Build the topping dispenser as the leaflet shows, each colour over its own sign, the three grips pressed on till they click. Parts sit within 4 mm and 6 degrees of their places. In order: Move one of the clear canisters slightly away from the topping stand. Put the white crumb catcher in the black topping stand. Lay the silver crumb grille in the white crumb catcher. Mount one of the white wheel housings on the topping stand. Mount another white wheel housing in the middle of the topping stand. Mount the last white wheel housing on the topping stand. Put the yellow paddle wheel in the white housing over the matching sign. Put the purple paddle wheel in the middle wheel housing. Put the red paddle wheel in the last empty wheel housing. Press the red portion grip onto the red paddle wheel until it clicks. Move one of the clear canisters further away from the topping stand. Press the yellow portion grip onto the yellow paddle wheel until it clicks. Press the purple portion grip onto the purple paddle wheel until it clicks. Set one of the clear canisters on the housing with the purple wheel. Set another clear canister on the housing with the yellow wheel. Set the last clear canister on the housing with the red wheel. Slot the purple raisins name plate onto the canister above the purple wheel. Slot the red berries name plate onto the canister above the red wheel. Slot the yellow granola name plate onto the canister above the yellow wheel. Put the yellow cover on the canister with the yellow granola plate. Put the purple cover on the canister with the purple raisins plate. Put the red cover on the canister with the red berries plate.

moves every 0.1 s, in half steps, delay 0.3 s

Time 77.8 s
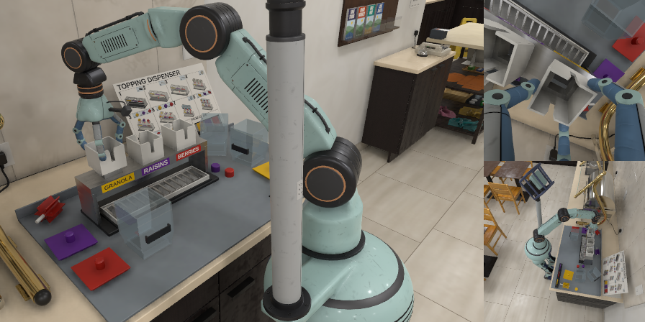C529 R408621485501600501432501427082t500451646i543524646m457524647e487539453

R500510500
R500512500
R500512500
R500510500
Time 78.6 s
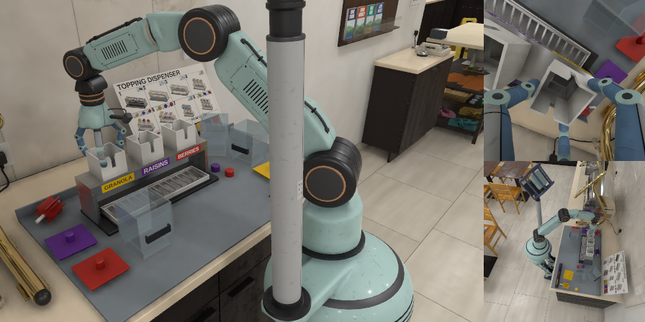C529 R408626485501600501432501427082t500451646i543524646m457524647e486540453

R500500500t500506500i488496499m512496499
Rt500499500i501500500m499500500
R500498500t500498500i502502500m498502500
R500494500t500496500i504502500m497503500
R500488500t500494500i505504500m495504500
R500470500
R500456500t500497500m498502500
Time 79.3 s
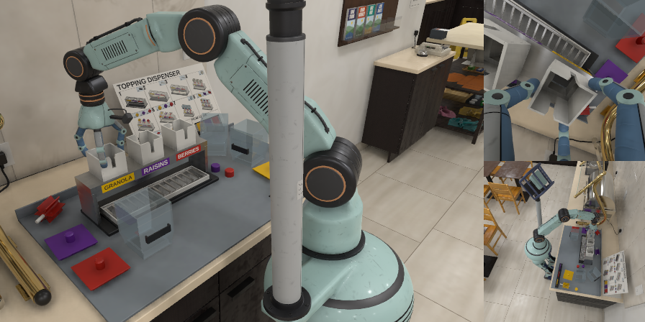C529 R408626485501600501432501427086t500449647i545525646m455525647e486540454

R500468500i501501500
R500488500
R500500500
hold
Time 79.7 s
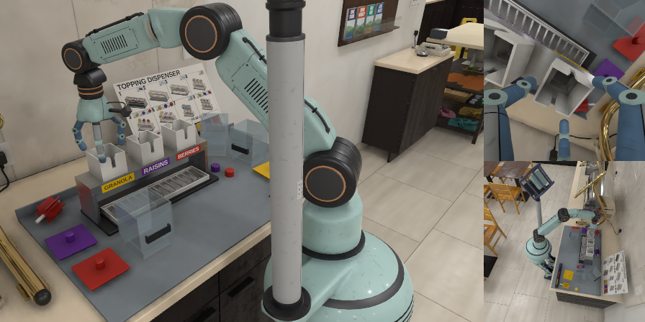C529 R408620485500600501432501427097t500443647i549528646m451528647e487539453

R502498501t500506500i495497500m505497500
R509476505t500512500i489494500m510494500
R520456513m510494500
R549456527t500510500i489494500m510494500
R578470542t500511500i490494500m510494500
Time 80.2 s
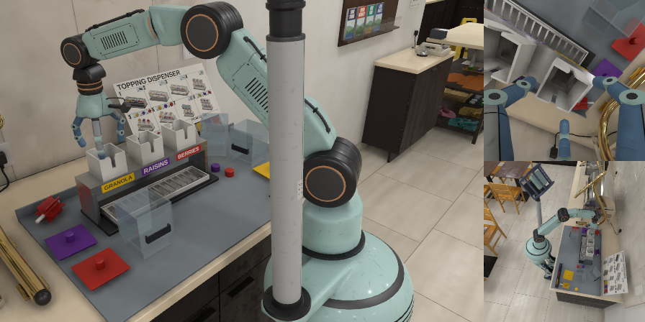C529 R409618485501600501432501427096t500444647i549528647m452528647e487538453

R597486552500502500500t500512500i490494500m510494500
R605498558t500512500i490494500m511494500
R610506561498502499500t500512500i490494500m511494500
R611512559t500512500i490494500m511494500
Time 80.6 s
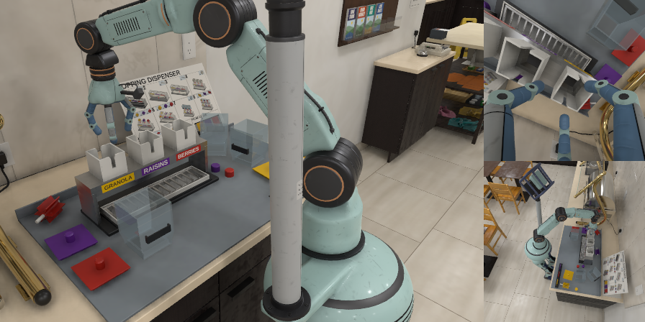C529 R419610490500600501432501427068t500458647i536521647m464521647e496531453

R610518558t500513500i489494500m511493500
R608520557501502498500t500503499i497498499m503498499
R608522557t500509496i488493495m512493494
R610524558501502498500t500503499i497498499m504498499
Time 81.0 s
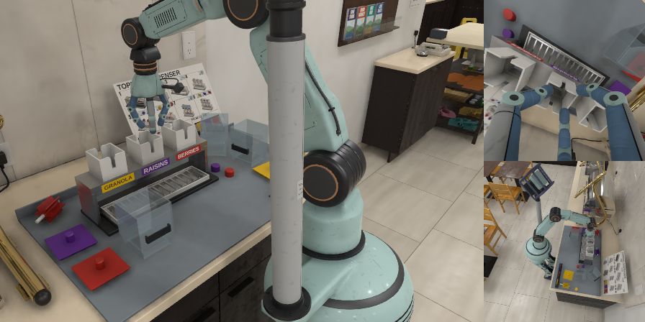C529 R443611503500600500431500428039t500474647i524514647m476514647e510523455

R607526559t500511497i488493495m512493495
R605528558500502500500t500515493i483490490m517490490
R608532557t500499501i500500501m500500501
R608534557501504498500t500502500i496498499m504498499
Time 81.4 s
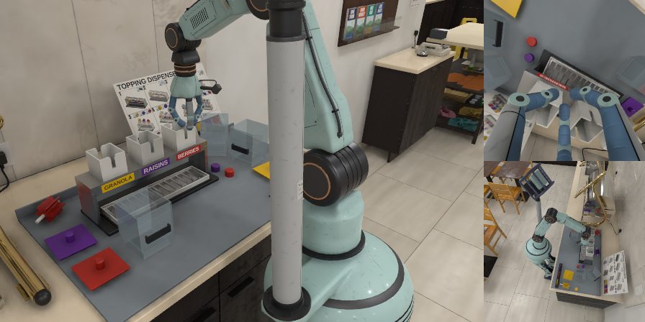C529 R466616516500600500430500428017t500483644i515508644m486508644e520520456

R606534556t500491505i508505506m491505506
R605536558501502498500t500494503m493504504
R603538557i507504504
R603540557501502498500
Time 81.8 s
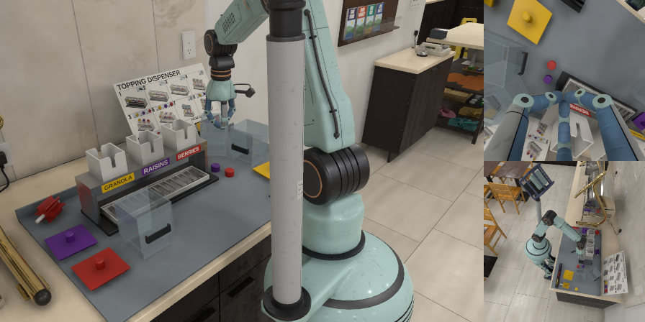C529 R490623528499600500429499430005t500488644i509505643m492504643e527520461

R604542555
R604546555501502498500
R602550556
R600552555501502498500
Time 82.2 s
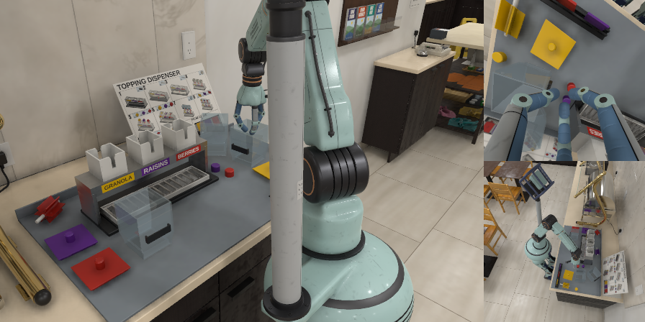C529 R513631540499600500428499431018t500483647i515508646m486508646e532522470

R594556550
R581560544
R556558531
R531552518500502500500
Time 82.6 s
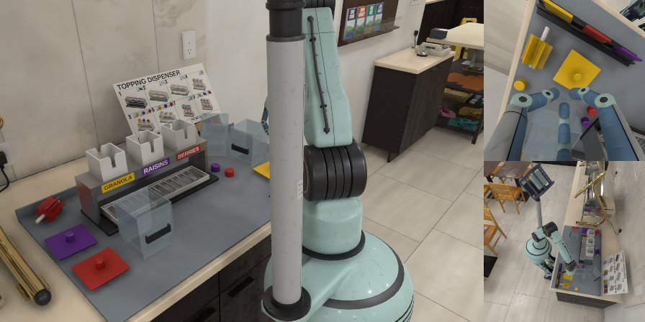C529 R535642552499600500427499432019t500482647i515508647m485508646e539529482

R512530508
R503510504
hold
hold
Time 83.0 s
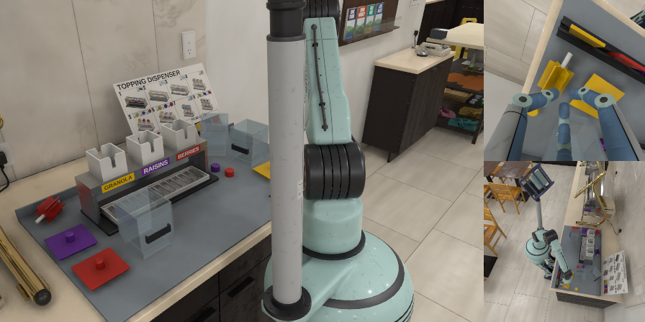C529 R548654559499600499427499432019t500482647i515508647m485508646e545537492

hold
R500510500503500499500
R500520500
R500524500
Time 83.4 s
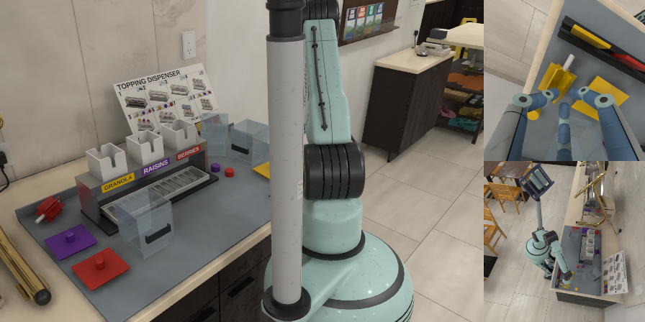C529 R549655559500600499426499432019t500482647i515508647m485508646e545538493

R500522500
R500514500
hold
hold
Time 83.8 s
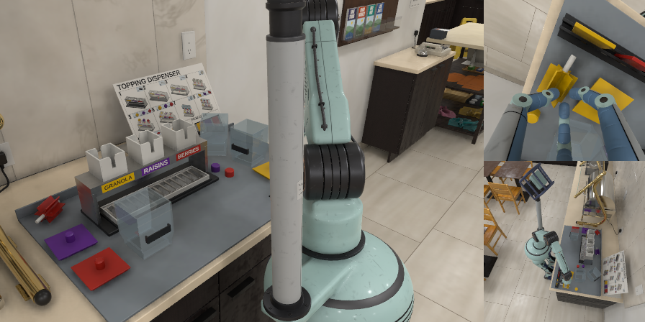C529 R549658560500600501426500432019t500482647i515508647m485508646e545539494

Rt500505500i496498500m504498500
hold
Rt500505500i495498500m504498500
Rt500505500i495497500m504498500
Rt500501500i495497500m504497500
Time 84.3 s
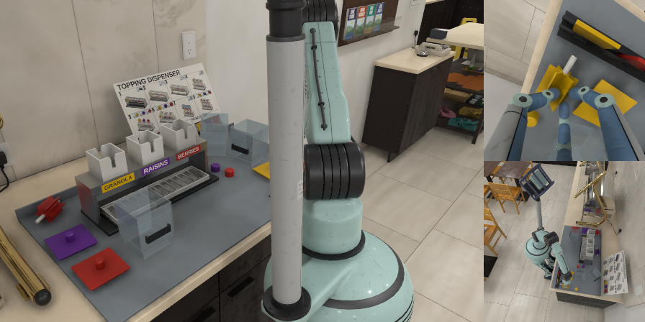C529 R549660560500600501426500432017t500483647i515508647m486508647e545540495

Ri495497500m505497500
Ri494496499m505496499
Rt500500499m506496499
Rt500508497i492495495m508495495
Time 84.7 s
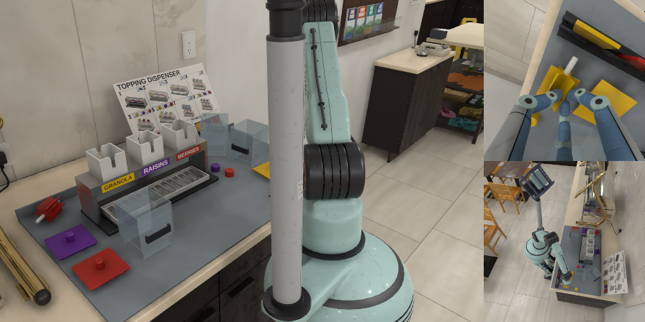C529 R549660560500600501426500432008t500488647i510506648m490507647e545540495

hold
Rt500509497i492495495
hold
hold
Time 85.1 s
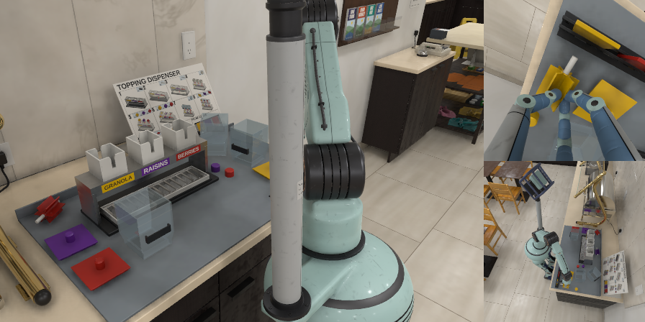C529 R549660560500600501426500432004t500486647i507504648m493504648e545540495

R500470500
R498436499
R493414496i492495495m507495496
R482406491t500508496i491494494m509495495
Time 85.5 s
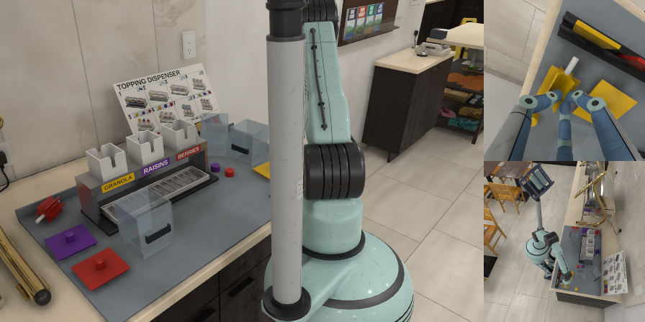C529 R549659560500600500426500432002t500489647i506505647m493505647e545540495

R459408479t500509495m510494494
R439416466501498503500t500510495i489493493m511494493
R421426457i488493492m512493492
R412434453t500511494i487492491m513492492
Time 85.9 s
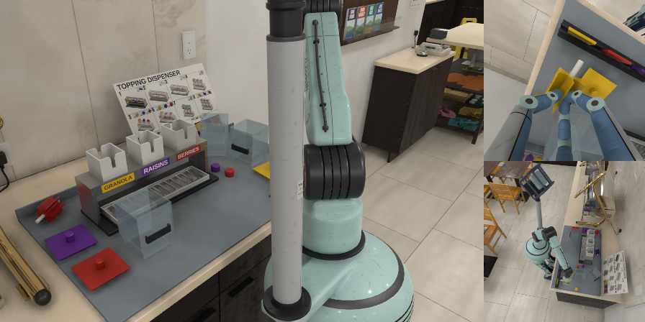C529 R546640558500600501426501432001t500489647i506504647m494504646e544532486

R406444450501498503500t500512493i486491490m514492491
R403450448t500513493i485491490m515491490
R399458446501500503500t500514493i484490489m516491490
R398462446501498503500t500514492i483490488m517490488
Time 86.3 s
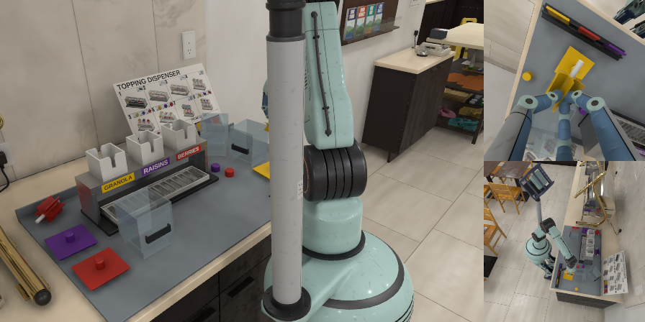C529 R528625548499600502427501432000t500489647i505503646m494504646e538523473

R400466445t500515492i482489487
R398468446500498504500t500516491i481489486m518489487
R396472445t500517491m519489486
R394474444501498503500t500517490i480488484m520488485
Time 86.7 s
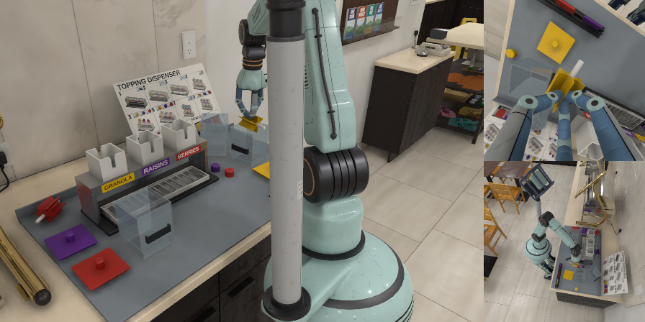C529 R506616537498600504428501431000t500490647i505503646m494503646e534518461

R396476445503498504500t500518489i479487483m521488484
R394478444t500519489i478487483m522487483
R394482444500498504500t500519488i477486482m523487482
R396484445t500520488i476486481m524486481
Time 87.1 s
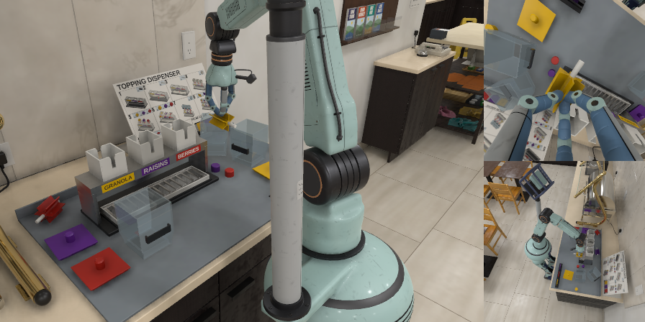C529 R484609525496600505429501430000t500490646i505503646m494503646e530516454

R394484444501498503500t500521487i475485480m524486480
R394488444503498504500i475485479m525485479
R394490444t500522486i474484478m526485478
R394492444500498504500t500523485i473484476m527484477
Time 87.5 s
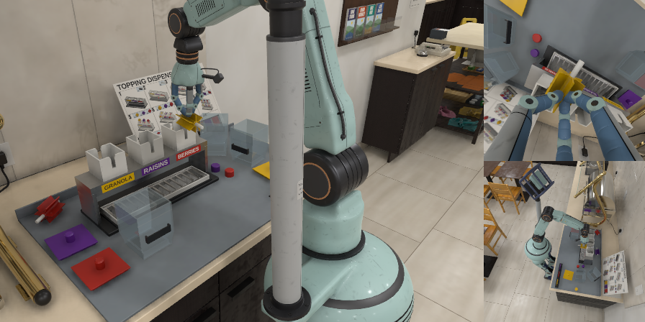C529 R461605512495600506430500429000t500490646i505503646m495503646e524517451

R396496445i472483475m528484476
R396498445501498503500t500524484i471483474m528484475
R397502443t500525483i471483473m529483474
R400506445501500503500i470482472m530483473
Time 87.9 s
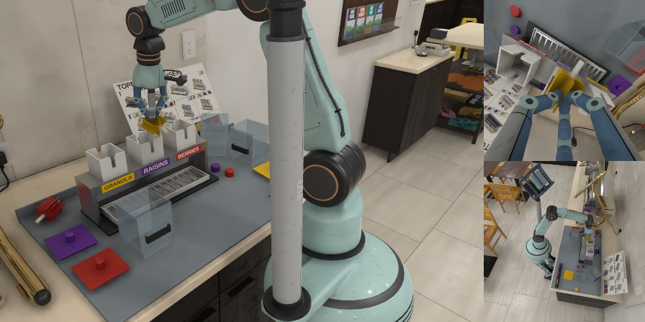C529 R438603500493599507431500428000t500490646i505503646m495503646e515520450

R415514455t500526482i469482471m530482472
R439522466t500527482i469481470m531482471
R467532481t500527481i468481469m532481470
R488536494t500528480i467481467m532481468
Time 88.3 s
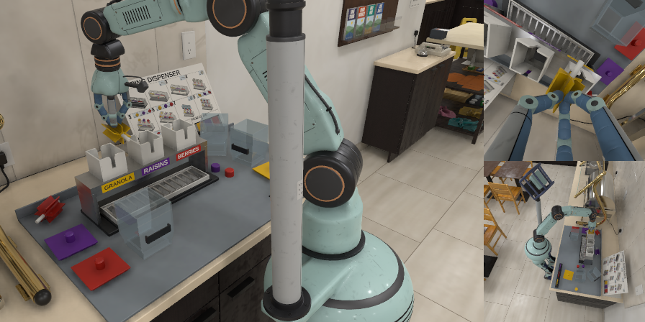C529 R415604488492599508431501428000t500490646i505503646m495503646e501527450

R498524499m533481468
hold
R500500500
hold
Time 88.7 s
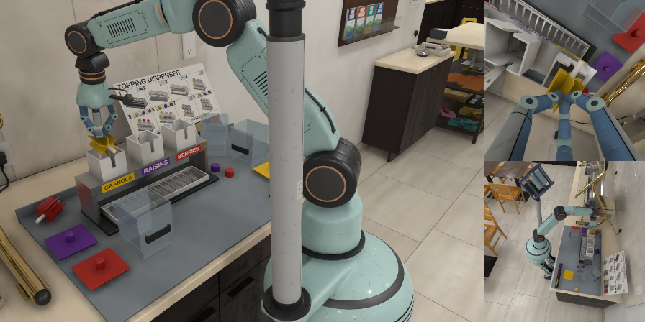C529 R409611485492599508431500428000t500491646i505503646m495503646e494532450

hold
R502500501501498503500
R502504501
R504506502502498501500
R502508501502498501500
